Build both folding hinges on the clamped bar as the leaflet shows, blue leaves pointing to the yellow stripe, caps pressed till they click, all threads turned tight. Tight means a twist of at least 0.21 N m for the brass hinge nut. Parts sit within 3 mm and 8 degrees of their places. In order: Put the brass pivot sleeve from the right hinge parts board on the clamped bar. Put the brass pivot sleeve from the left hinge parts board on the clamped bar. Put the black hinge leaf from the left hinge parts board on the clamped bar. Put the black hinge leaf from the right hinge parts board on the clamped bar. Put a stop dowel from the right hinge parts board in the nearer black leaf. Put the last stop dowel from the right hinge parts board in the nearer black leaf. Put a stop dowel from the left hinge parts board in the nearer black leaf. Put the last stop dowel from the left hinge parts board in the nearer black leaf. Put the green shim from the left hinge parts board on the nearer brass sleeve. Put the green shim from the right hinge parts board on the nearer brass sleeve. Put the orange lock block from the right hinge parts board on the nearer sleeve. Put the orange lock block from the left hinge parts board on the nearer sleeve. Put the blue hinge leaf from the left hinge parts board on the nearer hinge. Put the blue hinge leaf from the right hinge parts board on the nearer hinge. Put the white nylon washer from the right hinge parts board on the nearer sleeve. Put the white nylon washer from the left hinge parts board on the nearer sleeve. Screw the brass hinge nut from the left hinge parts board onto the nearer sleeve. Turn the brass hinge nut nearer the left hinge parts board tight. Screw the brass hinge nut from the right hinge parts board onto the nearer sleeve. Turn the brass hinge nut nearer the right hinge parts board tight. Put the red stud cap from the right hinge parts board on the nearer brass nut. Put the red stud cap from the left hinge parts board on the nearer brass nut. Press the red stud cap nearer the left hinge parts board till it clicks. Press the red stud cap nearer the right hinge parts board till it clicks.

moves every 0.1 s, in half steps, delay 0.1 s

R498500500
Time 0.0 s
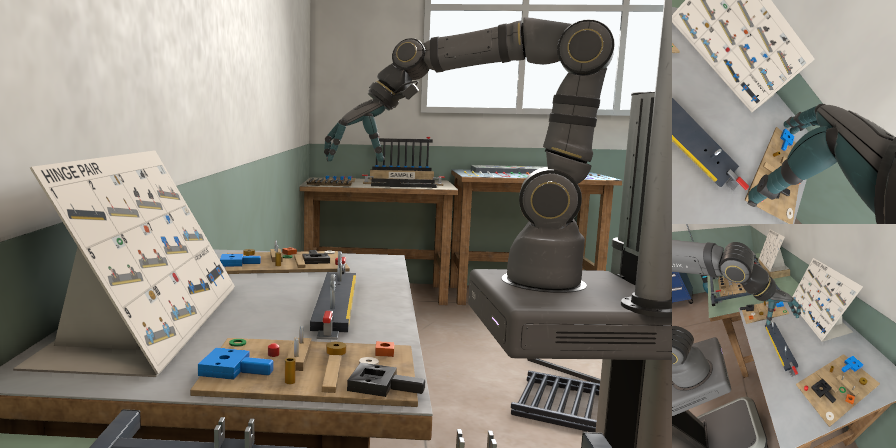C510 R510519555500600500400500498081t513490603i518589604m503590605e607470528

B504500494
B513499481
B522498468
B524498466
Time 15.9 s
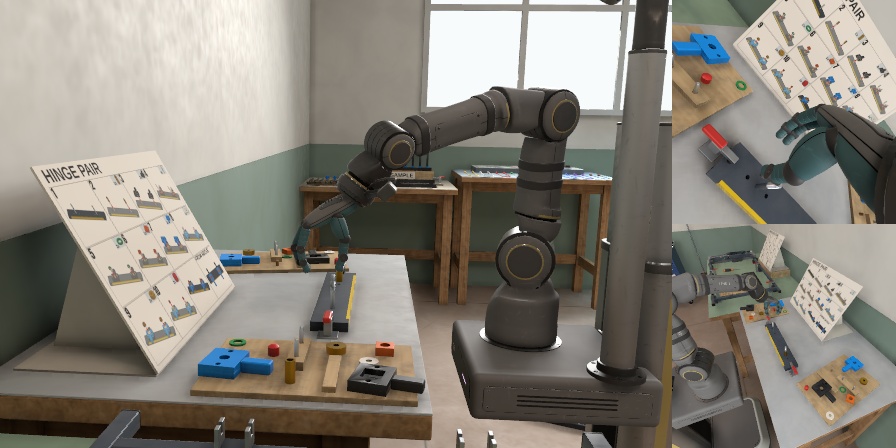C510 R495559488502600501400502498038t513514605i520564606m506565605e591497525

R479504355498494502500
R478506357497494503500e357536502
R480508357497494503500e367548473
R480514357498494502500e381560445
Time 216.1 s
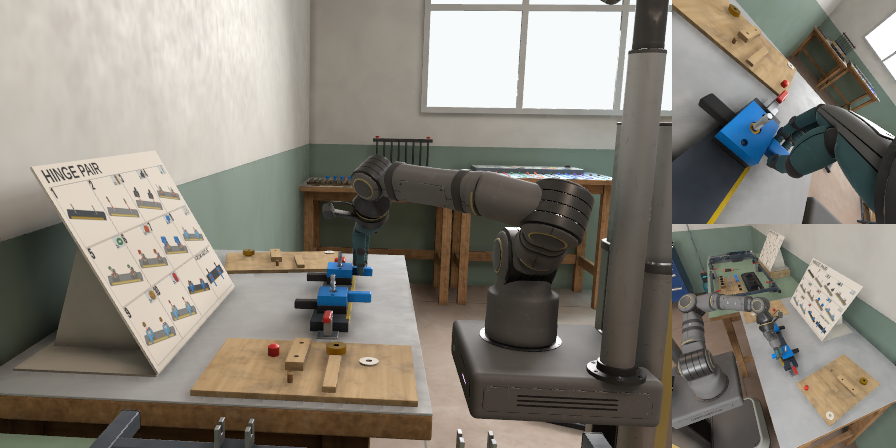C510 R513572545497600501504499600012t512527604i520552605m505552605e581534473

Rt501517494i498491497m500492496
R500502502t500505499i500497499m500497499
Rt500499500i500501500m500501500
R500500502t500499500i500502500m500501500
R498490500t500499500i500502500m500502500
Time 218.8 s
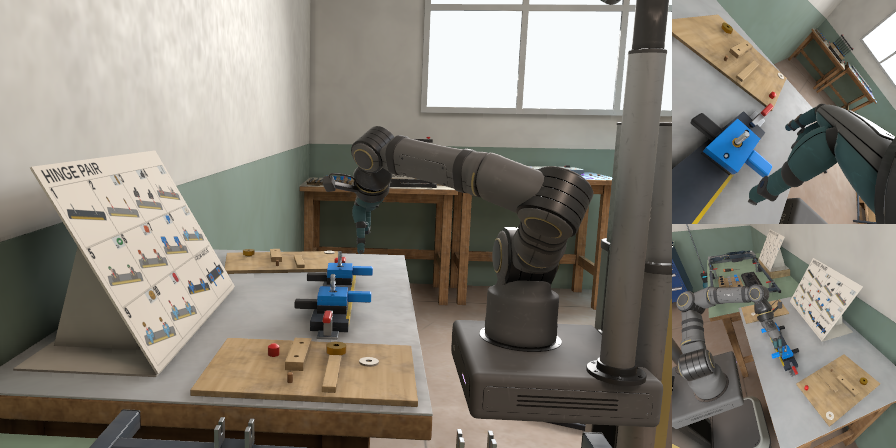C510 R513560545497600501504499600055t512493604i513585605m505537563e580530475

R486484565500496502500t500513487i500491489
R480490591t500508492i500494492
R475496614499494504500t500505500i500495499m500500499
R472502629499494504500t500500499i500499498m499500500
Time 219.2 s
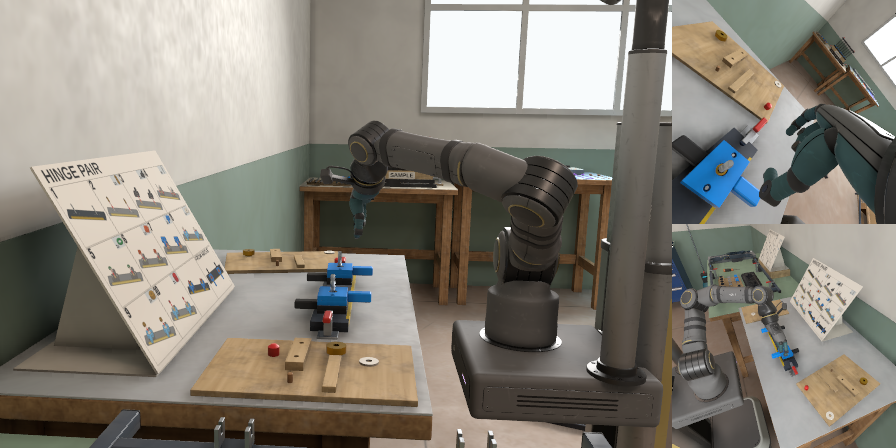C510 R511558555496600501502499600033t513508593i512572596m506537562e575527479

R470506638499492504500t500502498i501500500e431450573
R471510640501492504500t500507497i501494499m500500498
R471514642501492504500t501513497i502487498
R471520640501492504500t500499499i500500498m501500500
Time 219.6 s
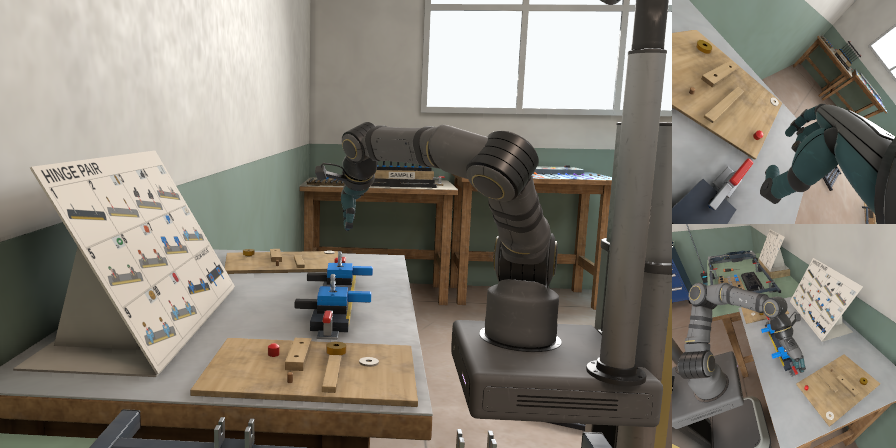C510 R506559578495600500498500600027t513512592i513568596m505537561e564518490

R470524640499492504500t500501499i500498496m500499500
R470530638499492504500t500492500i499508497m500500502
R472536636499492506500
R473546623t499495500
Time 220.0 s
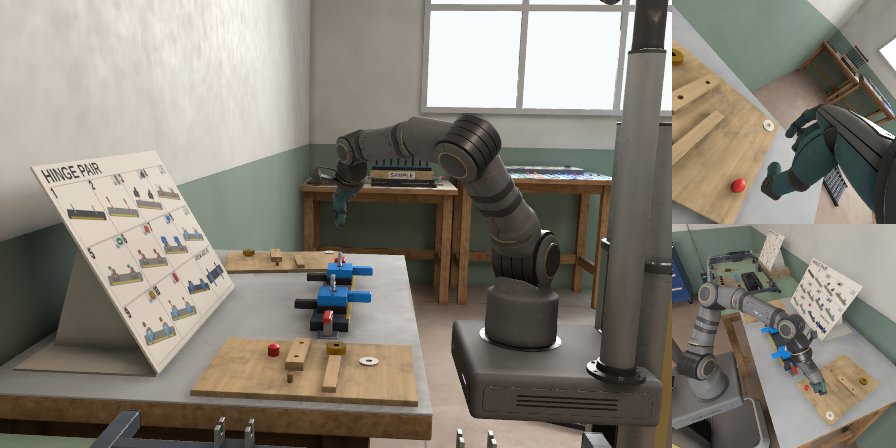C510 R501563601493600499493500600026t513513591i513567592m505536562e554512508

R476556602501494506500
R482560574501494504500t500499500
R488558548
R494548526
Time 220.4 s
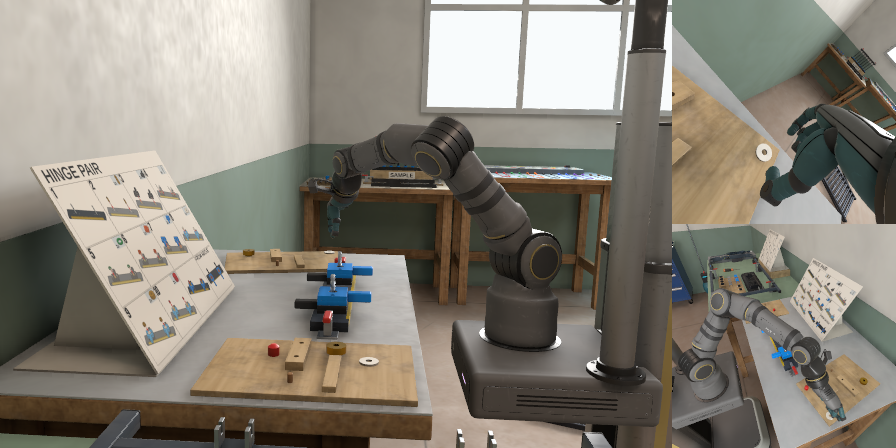C510 R498572617491600499490500600032t512509591i513570591m505537562e547513523

R498534511
R498520502
hold
hold
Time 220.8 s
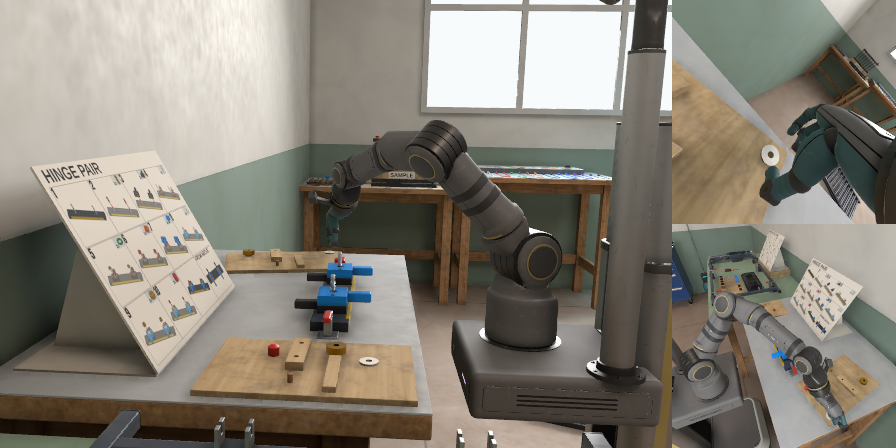C510 R498577619490600499490500599032t513509591i513570591m505537562e544514526

hold
hold
R500512502t500504499i500495500
R500524502
R500530500i500495500
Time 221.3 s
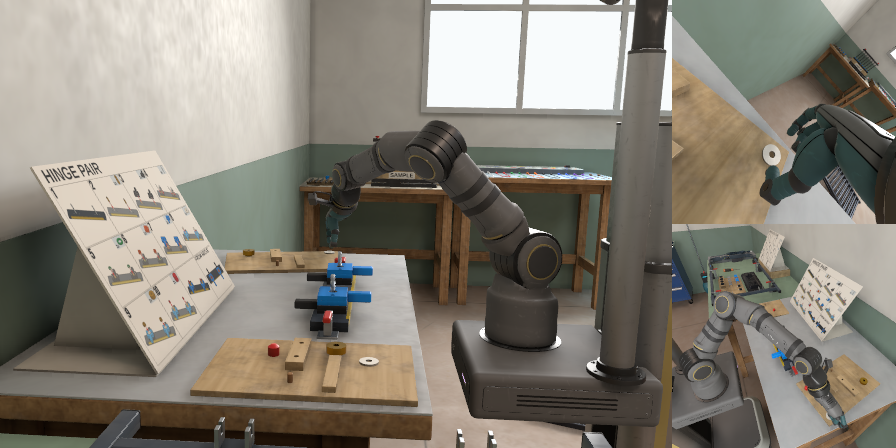C510 R498578619490600499489500599029t513511591i513568591m505537562e544515526

R500528500t501505500i501495500
Ri501495500
Ri501495500
Rt500502500i500495500
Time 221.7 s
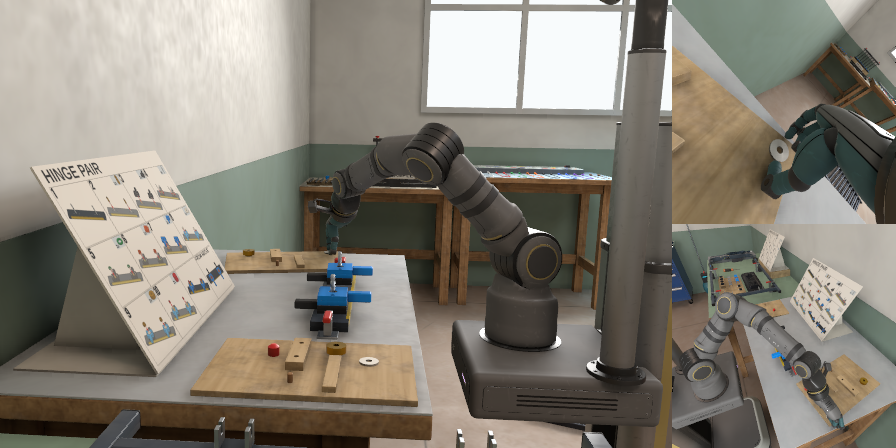C510 R498582619490600499489500599022t514515590i514562592m505537562e543515527

Rt500502500i500495500
Rt500502500i500495500
Rt500503500i500495500
Rt501504500i501495500
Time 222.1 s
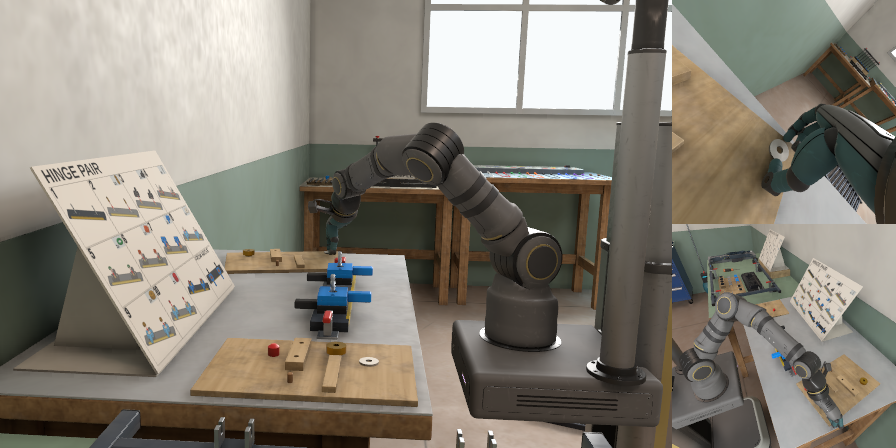C510 R498582619490600499490500599017t514518590i514556591m505537562e543516527

R498502500t501504500i501495500
Rt501504500i501495500
Rt499500500i500499500
R500496500t500502499i500498498m500500499
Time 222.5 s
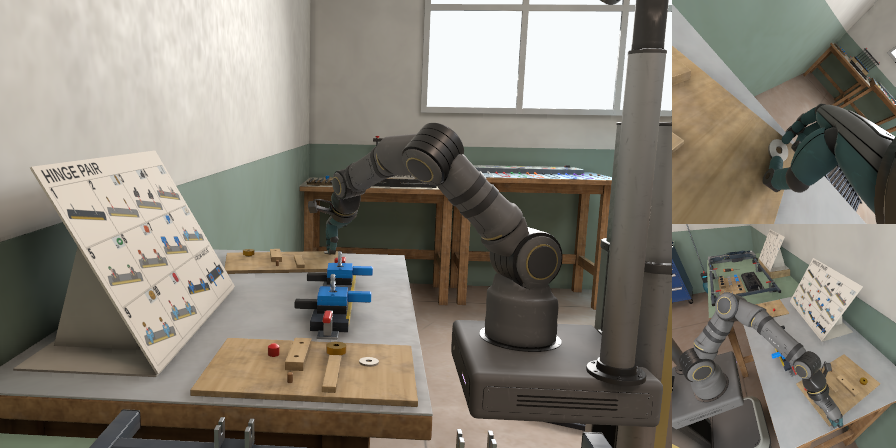C510 R497582619490600499490500599012t514520591i515553592m505537562e543516527

R500486498500498500500t500503499i500497498m500500497
R501466494t500504499i500496498
R500446484500496500500m500500497
R503430450500494500500m500500497
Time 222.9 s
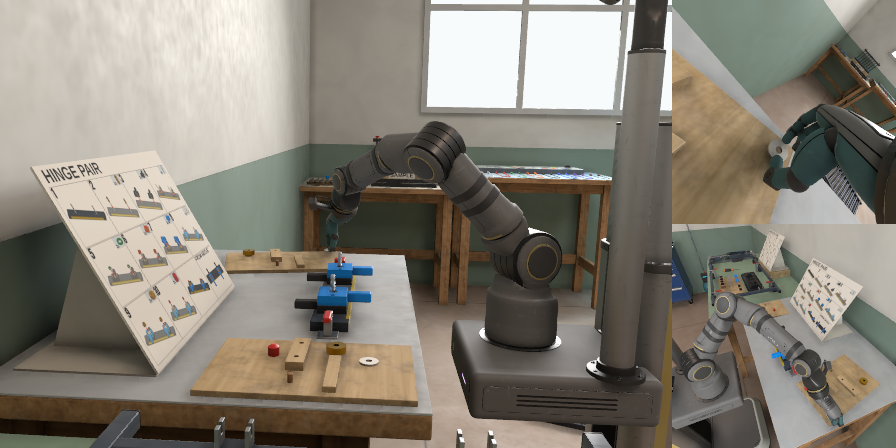C510 R498579619490600499489500599011t514521591i515553591m505537560e544515526

R507424416500492500500
R510434383500492500500
R511448368500492500500i501495498m500500497
R511462360498492498500
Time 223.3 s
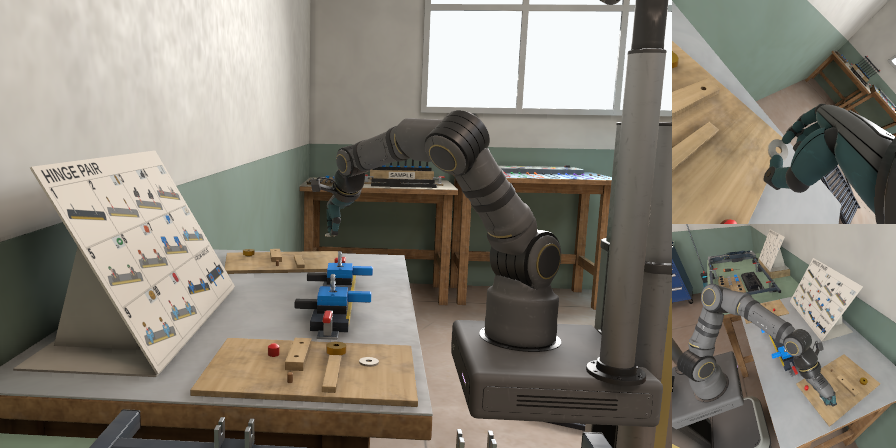C510 R498567605490599499484499599011t514522591i515554592m505537557e552510517

R512470356498490498500e573510397
R514478353498490498500
R513482351500490500500
R511488352500492500500
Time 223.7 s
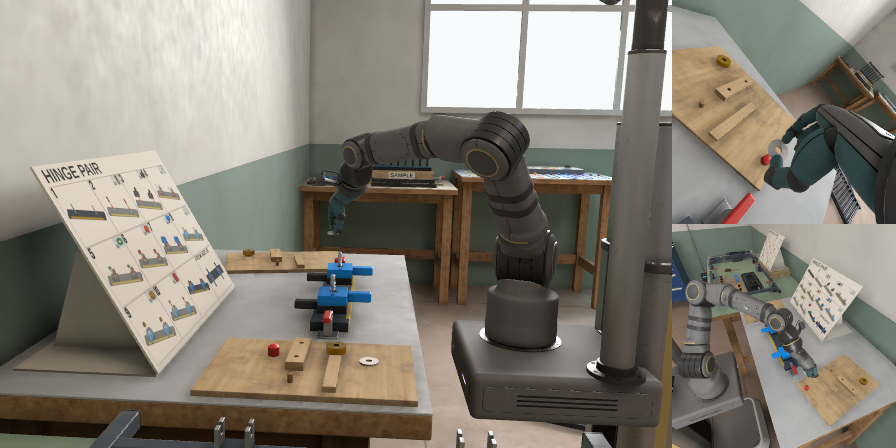C510 R500563581490599498479500598011t514522591i515554592m505537555e564511500

R512492354500492500500
R510496366500492498500
R510502383498492498500e559540445
R508506408
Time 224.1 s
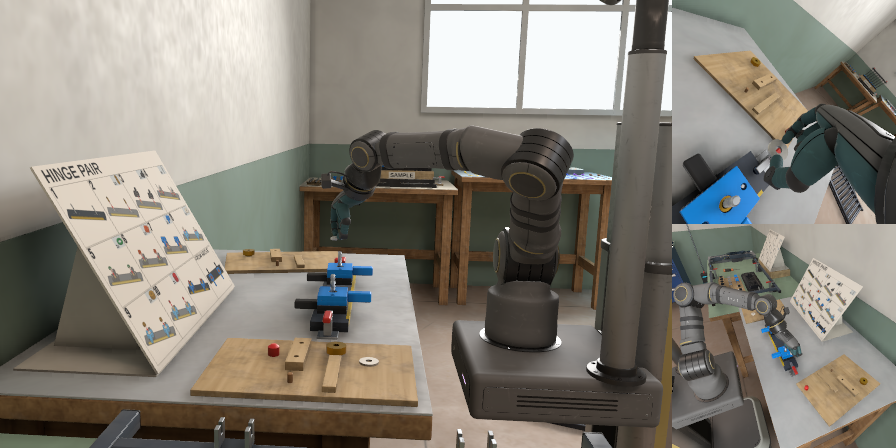C510 R502561557490599498475499597011t514522591i515554592m505537555e576517486

R505512433498496498500
R503512458
R501512477
R500508492
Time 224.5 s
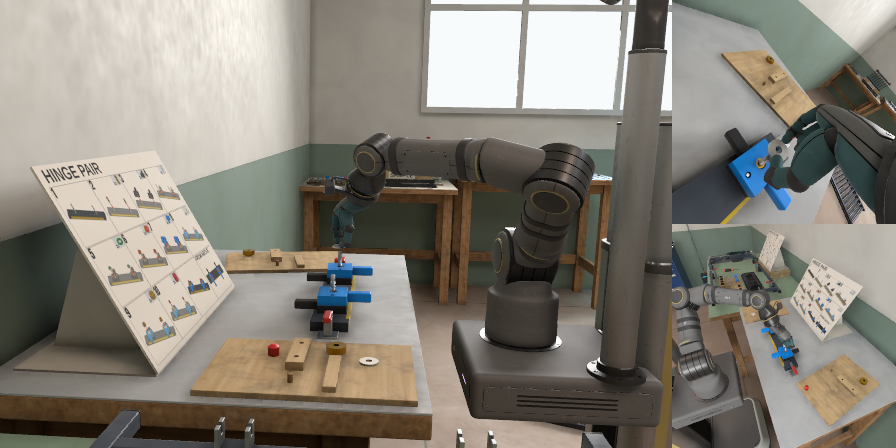C510 R503563546490600497472500596011t514522591i515554592m505537555e583522481

hold
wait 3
R500502502
R501504504
R503508503
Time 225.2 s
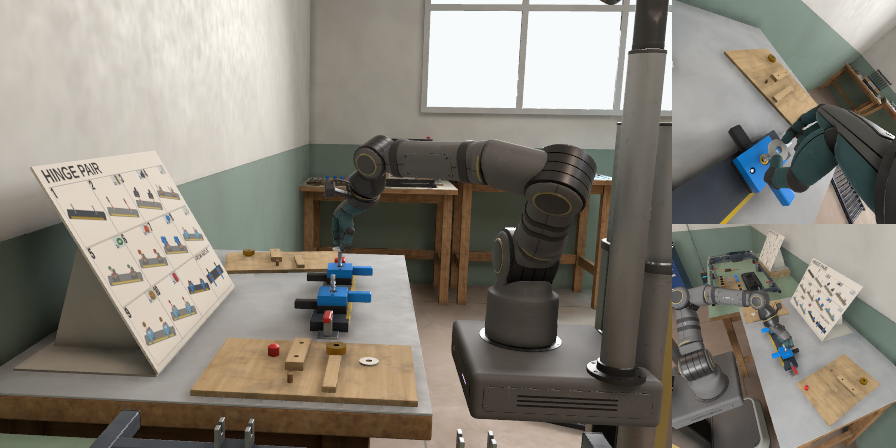C510 R503564545491600497472500596011t514522591i515554592m505537555e583522480

R501510504
R500514502
R498514502
R498516502
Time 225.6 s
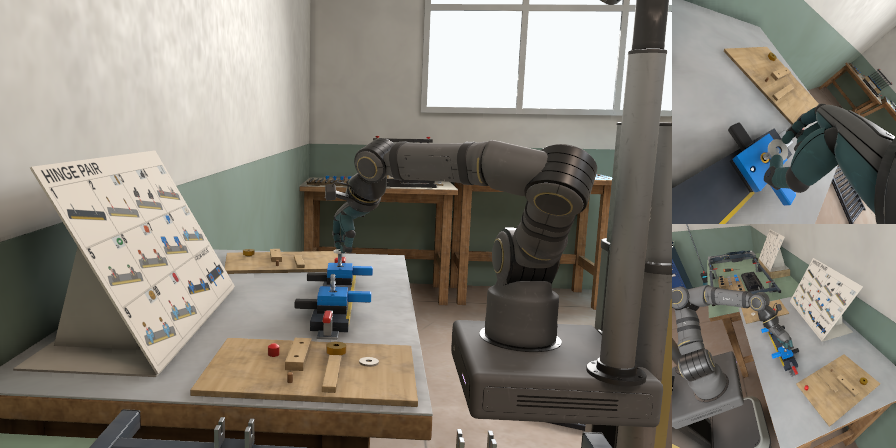C510 R503565546491600497472500596011t514522591i515554592m505537555e584522480

R498514502
R500514502
R500514500
R500516500
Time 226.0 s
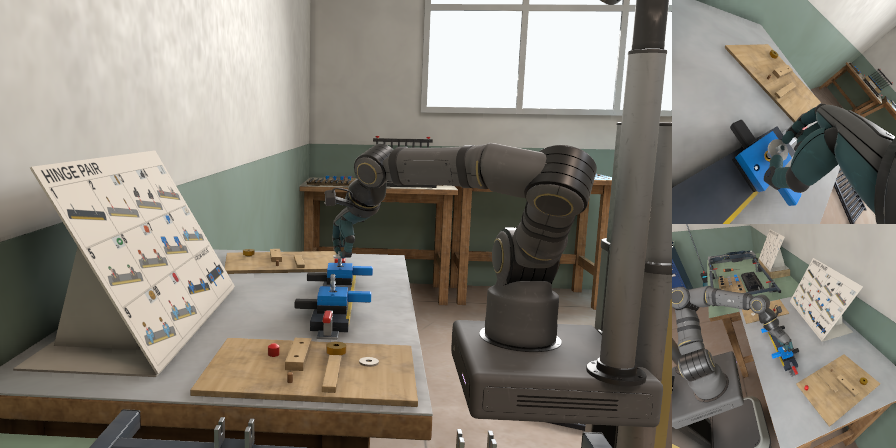C510 R503568546491600497472500596011t514522591i515554592m505537555e583523480

R498516502
R498514502
R498514502
hold
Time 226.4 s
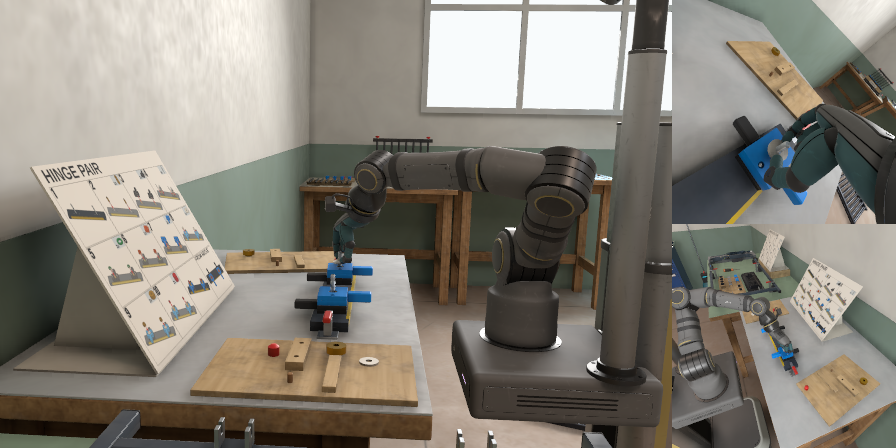C510 R503570546491600497472500596011t514522591i515554592m505537555e583523480

R500506502
hold
hold
hold
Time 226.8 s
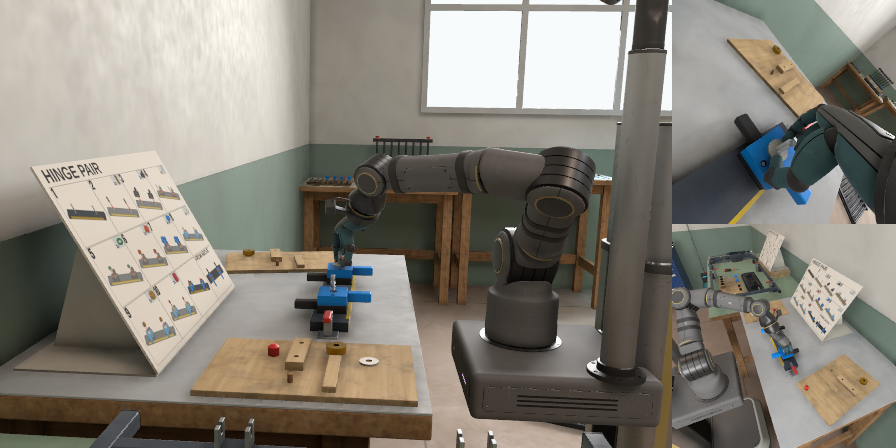C510 R503572546491600497472500596011t515522591i515554592m505537555e583523480

R498502502t499502498i500497499
Rt500501500i500499500
Rt500499500i500501500
Rt500498500i500502500
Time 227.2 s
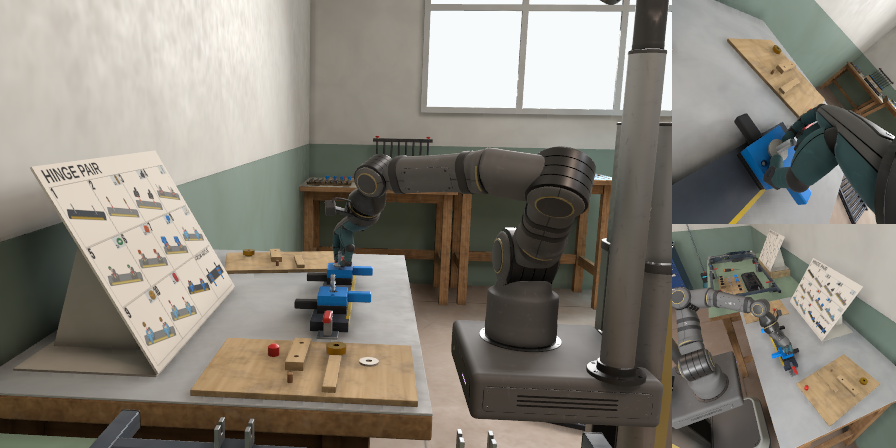C510 R503572546491600497472500596011t514522591i515554592m505537555e583523480

R500490502t500497500i500503500
R500480500t499494500i499507500m500500503
R500462500t497490500i498512499m500500505
R500450498t498489501i498513500m500500505
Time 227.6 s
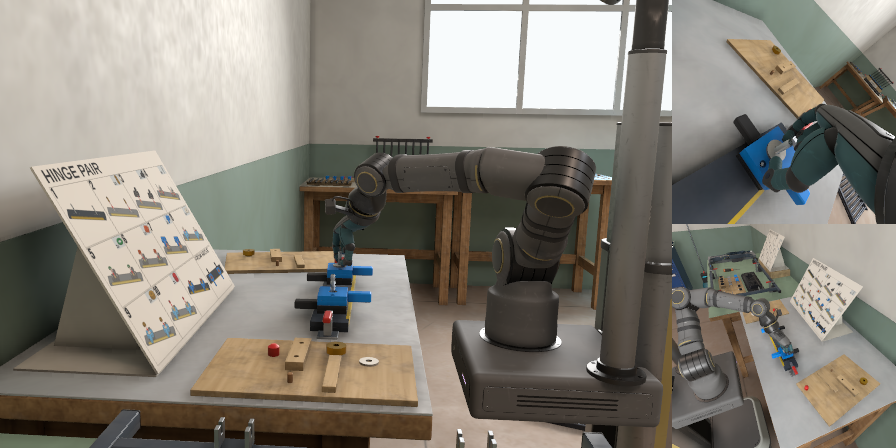C510 R504571546491600497472500596016t514519591i514557592m505537555e583523480

R501448477m500500505
R503456452t500496500
R507468414e537532475
R511480385
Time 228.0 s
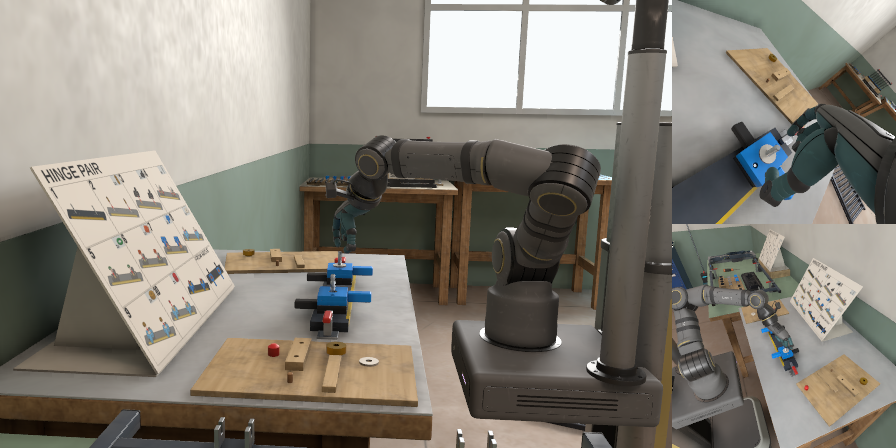C510 R504563542491600497472500596032t512508592i513570592m505537561e586523480

R512490366
R513496360
R515502359
R515504359e533538484
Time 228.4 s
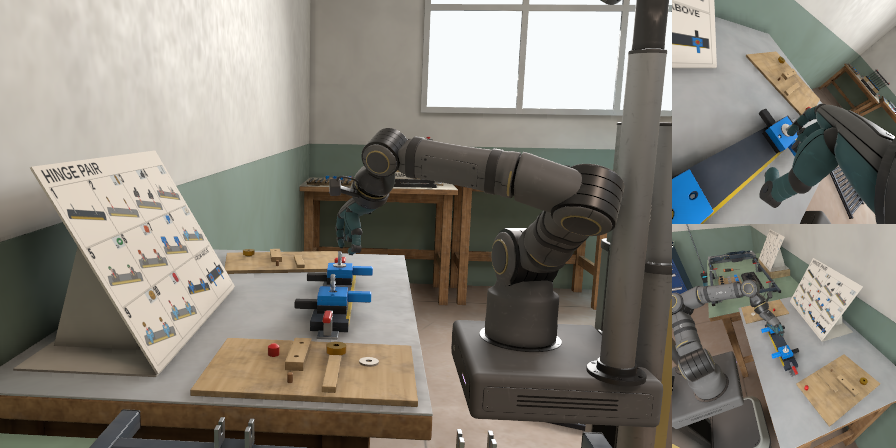C510 R506560522490599497472500596033t512508591i513570592m505537562e593530475

R514508357
R513508358e519514496
R513512358e512506499
R513512360
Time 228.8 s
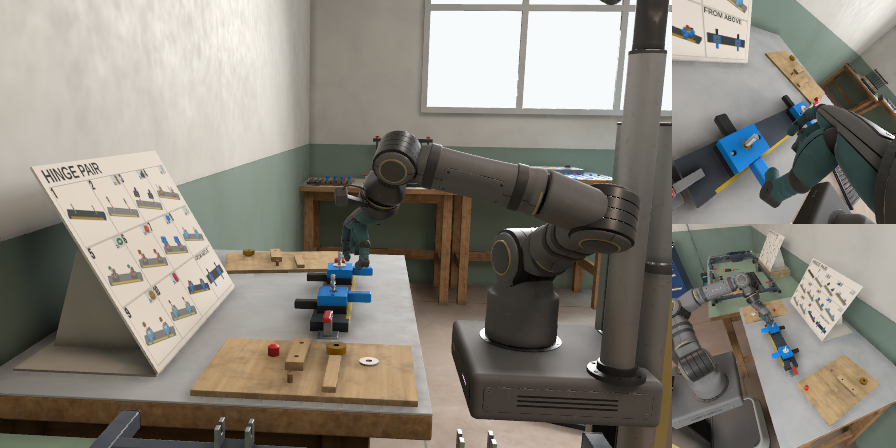C510 R508561498490599498472499596033t512508591i513570592m505537562e598535473

R513516360e493506497
R513520360e485502497
R513526362e474504496
R512532366e466502495
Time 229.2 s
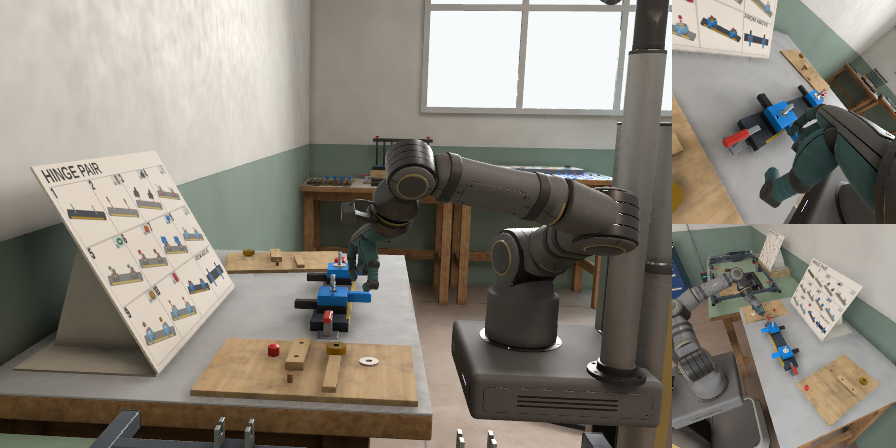C510 R510564474490600498472499596033t512508591i513570592m505537562e598536472

R512540380e463510492
R508546402e466510493
R505548433e474508496
R503546458e485508497
